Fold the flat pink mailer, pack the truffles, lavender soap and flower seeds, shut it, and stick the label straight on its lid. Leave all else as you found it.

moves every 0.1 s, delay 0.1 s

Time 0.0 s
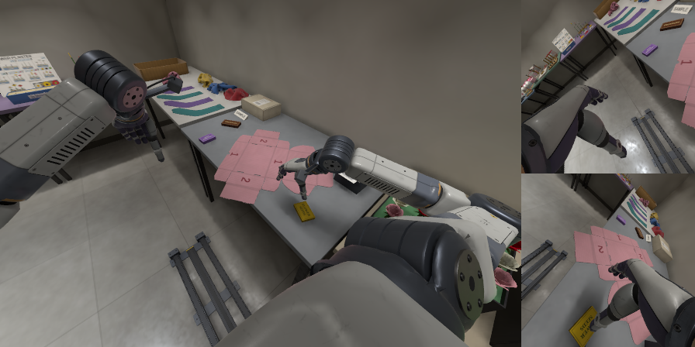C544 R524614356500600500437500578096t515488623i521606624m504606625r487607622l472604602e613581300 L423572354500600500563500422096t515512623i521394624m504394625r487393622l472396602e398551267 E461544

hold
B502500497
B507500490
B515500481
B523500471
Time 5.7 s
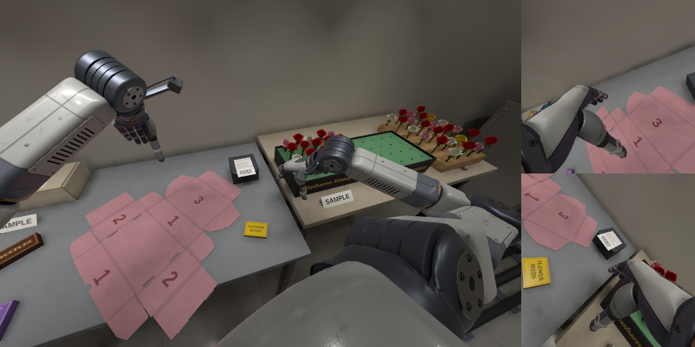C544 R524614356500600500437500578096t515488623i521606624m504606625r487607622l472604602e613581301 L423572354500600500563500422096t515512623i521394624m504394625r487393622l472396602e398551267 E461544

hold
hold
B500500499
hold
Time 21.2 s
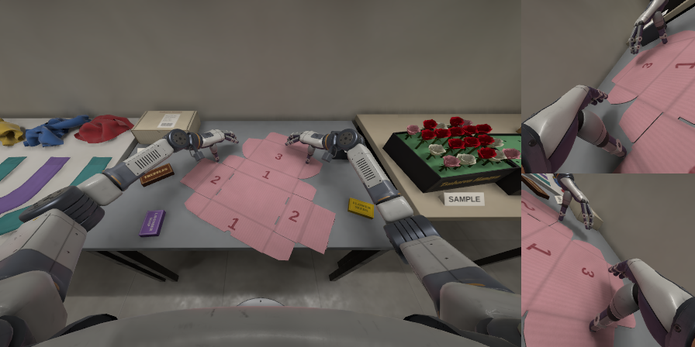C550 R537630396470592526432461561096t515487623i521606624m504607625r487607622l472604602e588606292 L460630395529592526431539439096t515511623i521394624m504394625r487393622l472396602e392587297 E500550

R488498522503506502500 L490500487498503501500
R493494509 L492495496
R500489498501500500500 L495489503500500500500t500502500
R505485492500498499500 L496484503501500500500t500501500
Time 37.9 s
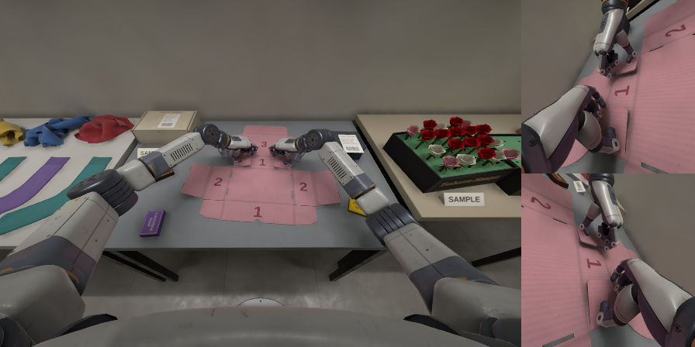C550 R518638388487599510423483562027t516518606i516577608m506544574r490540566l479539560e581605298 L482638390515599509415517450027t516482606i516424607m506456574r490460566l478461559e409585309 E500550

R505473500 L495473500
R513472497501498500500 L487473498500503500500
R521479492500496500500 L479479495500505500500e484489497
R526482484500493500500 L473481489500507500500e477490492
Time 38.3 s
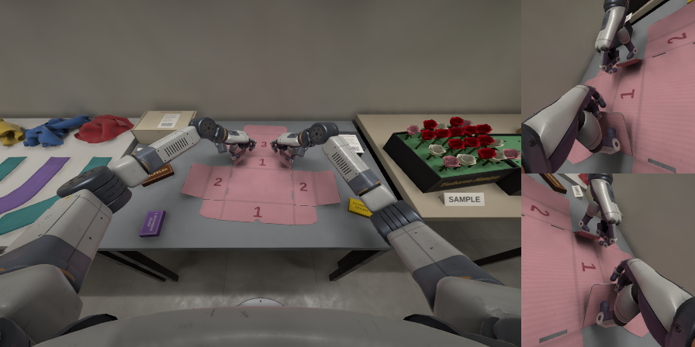C550 R521629387487599511422483561027t516518607i516576608m506544574r490540566l479539560e584603298 L480629390515599509415517450027t516482606i516424607m506456574r490460566l478461559e405582308 E500550

R526480476500491501500 L470480480500509500500e472491487
R521482466500491501500 L473481469500509500500
R516484458500491500500 L478485460499509500500
R512492452499492500500 L482492455499508500500
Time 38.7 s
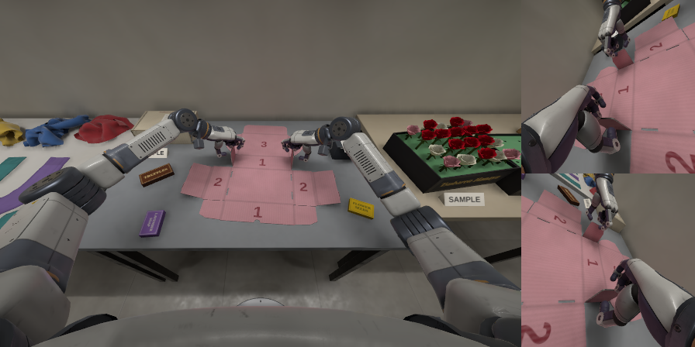C550 R531622377485598510416482552027t516518607i516576608m506544574r490540566l479539560e595602292 L468621382515599508410517461027t516482606i516424607m506456574r490460566l478461559e393578302 E500550

R510498451499493500500 L483498453499507500500
R510504449499494500500 L483503451499506500500
R510506449499494500500 L483506451499505500500e469494466
R510507449499495500500 L483508451499505500500
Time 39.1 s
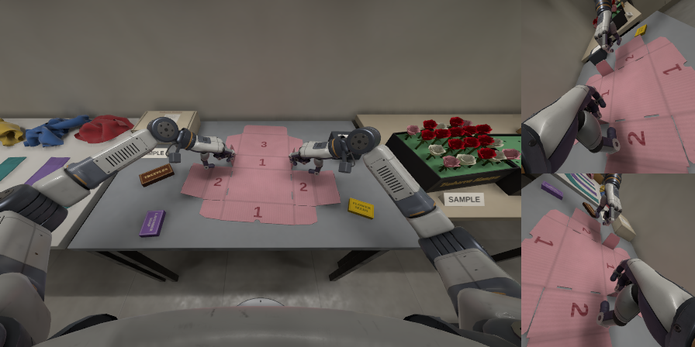C550 R535620359485598509412482544027t516518607i516576608m506544574r490540566l479539560e606603279 L461619364516599506406517469027t516482606i516424607m506456574r490460566l478461559e380578290 E500550

R510509451499495500500 L484510452499505499500
R510515455499495500500 L484514457500505499500
R510520461499495500500 L484519463500505500500
R509526472500496500500 L487525474499504500500
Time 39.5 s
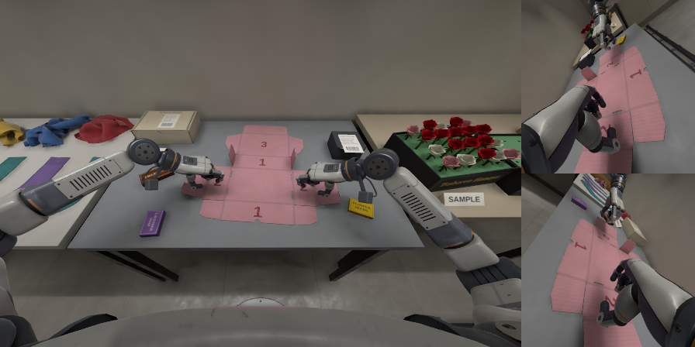C550 R540624336484599507408483536027t516518607i516576608m506544574r490540566l479539560e617602263 L453624342517598505404517477027t516482606i516424607m506456574r490460566l478461559e369575275 E500550

R506528484500497500500 L492529484499503500500
R503525493 L496526494
R502519498 L498519499
R501510500 L500509500
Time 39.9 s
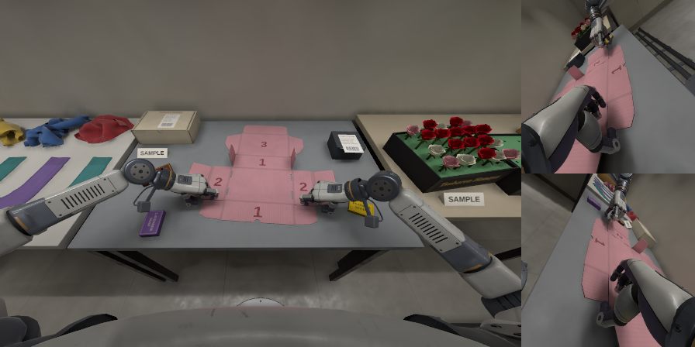C550 R543635327484599506407483532027t516518607i516576608m506544574r490540566l479539560e620601253 L449635333517599504403517481027t516482606i516424607m506456574r490460566l478461559e366577269 E500550

R500503500 L500503500
hold
hold
R498504500 L500505500
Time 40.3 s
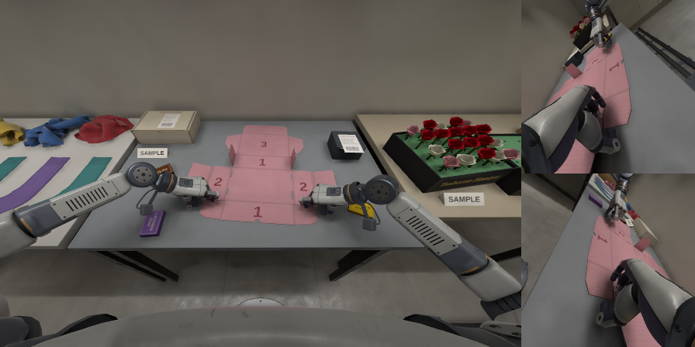C550 R543637327484599506407483532027t516518607i516576608m506544574r490540566l479539560e620602253 L449637334517599503403517481027t516482606i516424607m506456574r490460566l478461559e367578269 E500550

R496508500499501501500 L500509500500501500500
R494506501 L502507500
R494502501 L505502500
R494502501 L507501499
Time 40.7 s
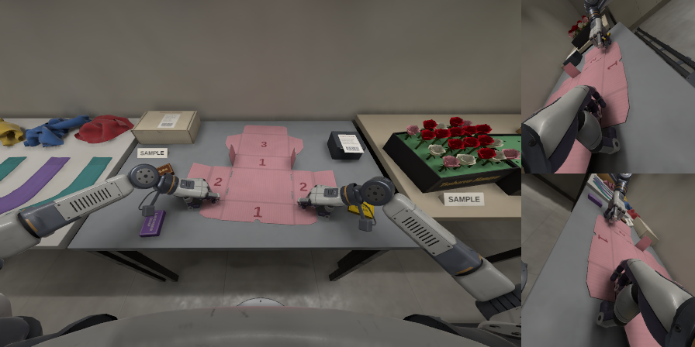C550 R541639327483598505407483533027t516518607i516576608m506544574r490540566l479539560e619604253 L449639334517599503403517482027t516482606i516424607m506456574r490460566l478461559e367579269 E500550

R494501500 L507500499
R495498500 L505498500
R496494500 L504494500t500499500
R495487500 L505487500
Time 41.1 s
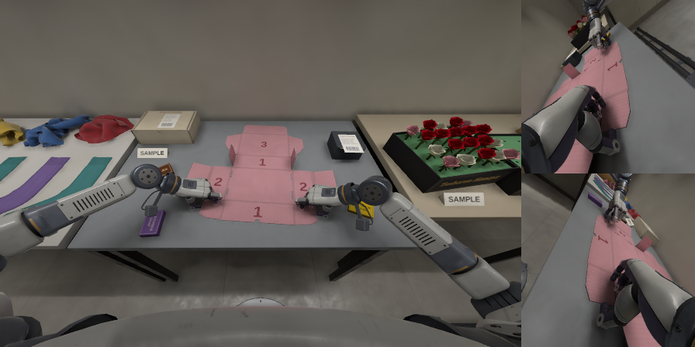C550 R540639327484599505407483533029t515516607i516576608m506544574r490540566l479539560e618604254 L451639333516599503403517482029t516484607i516424607m506456574r490460566l478461559e368579270 E500550

R494481500 L507481499e498491503
R491478500t502503498 L510478499
R487477501t502504498 L513477499t501496498
R483479501 L517479499
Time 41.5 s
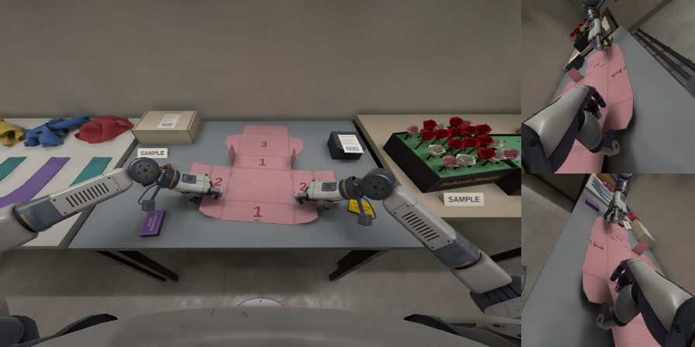C550 R538631327484599505407483533030t515515607i516576608m506544574r490540566l479539560e618603256 L453631333516599503403517482030t515485608i516424607m506456574r490460566l478461559e367576271 E500550

R479482501t502504498 L521481498t501496498
R476485502 L524485498t501496498
R478490502 L522490499
R496498500 L503498500
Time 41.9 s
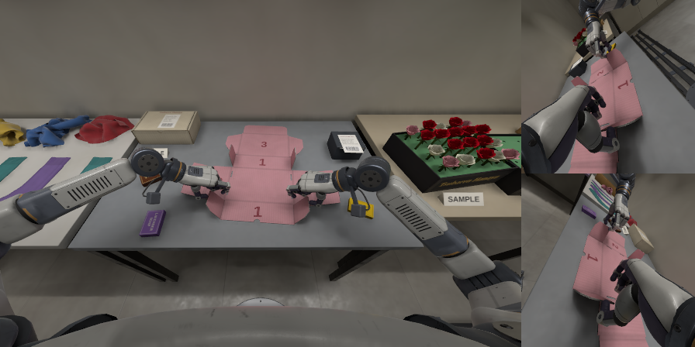C550 R530622328484599506407483533025t516520605i516576608m506544574r490540566l479539560e615604264 L461622333516599504403517482025t516480605i516424607m506456574r490460566l478461559e369575275 E500550

R517505498 L483505501t501501500
R528513497t500499500 L471513502t500502501
R529519497t499498501 L471519502t500503501
R520524499 L480524501t499502501
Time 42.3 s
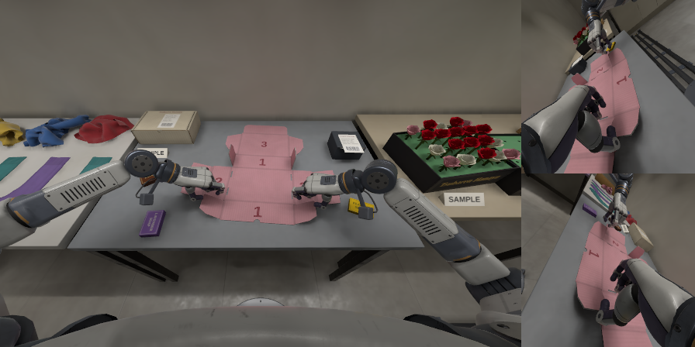C550 R537626327483598505407483533025t517520605i516576608m506544574r490540566l479539560e618602260 L454626333517599503403517482026t517481606i516424607m506456574r490460566l478461559e367575272 E500550

R510526500t499498501 L490526501
R497517501 L503517501
R488503501 L513503500
R482488502 L518488498e503497509
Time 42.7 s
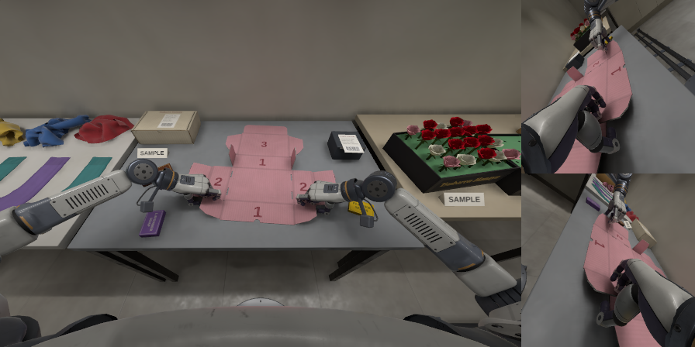C550 R540634327483598505407482533027t516518606i516576608m506544574r490540566l479539560e619602255 L451634333517598503403517482027t516482606i516424607m506456574r490460566l478461559e367577270 E500550

R480478502 L520478498
R475476502 L525476498
R472480502 L528480498500499500500
R469486503500504500500 L531487499500496500500
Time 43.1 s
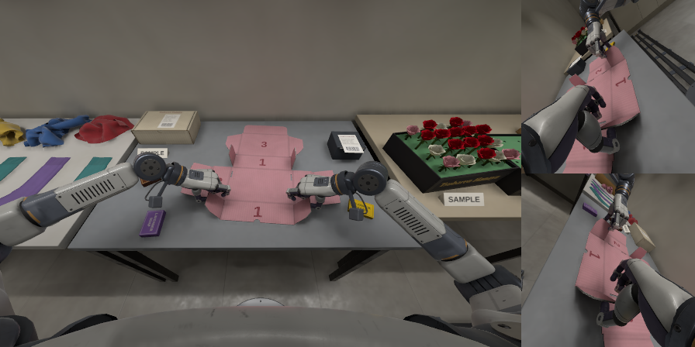C550 R531627328484599505407483533028t516517607i516576608m506544574r490540566l479539560e615605262 L460627333517599503403517482027t516482606i516424607m506456574r490460566l478461559e369576274 E500550

R468495503500508500500 L532495499500492500500
R469504503500511500500 L530504499500489500500
R474512504500513500500 L526512500500487499500t501501500
R483522504501514500500 L518522501500486499500
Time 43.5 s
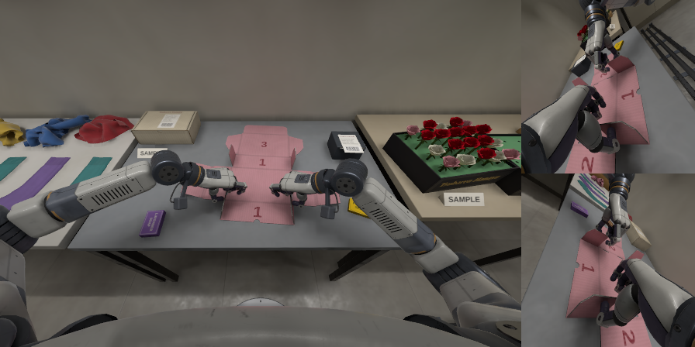C550 R516625330485599507412483545028t516517607i516576608m506544574r490540566l479539560e606610269 L475625332516599505406517470027t516482606i516424607m506456574r490460566l478461559e374579281 E500550

R492529503501513500500 L509529501500486500500
R498528501500512500500 L502527501500488500500
R501522501500510500500 L499522501500490500500
R501513501 L499513502t499500500
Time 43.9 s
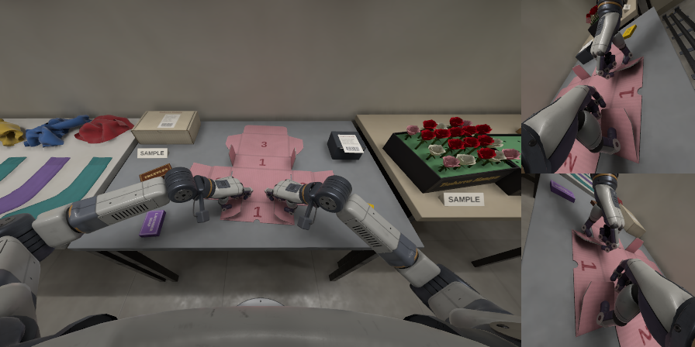C550 R513636331486599510422483560027t516518606i516576608m506544574r490540566l479539560e600617264 L478636333515599508414517452028t517483607i516424607m506456574r490460566l478461559e377586281 E500550

R501503501e497504495 L499503501
R502487501e499500503 L498487501
R505473500 L495473501
R513473501500498500500 L487473503500502500500
